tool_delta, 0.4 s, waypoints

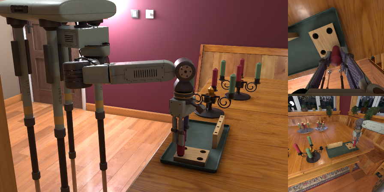R 132 458 956, 0 100 0, -66 0 -75, 25. Base. Camera 1324, 0 30 95, 100 0 0

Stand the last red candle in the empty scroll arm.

R499498469500500500491 B500500500
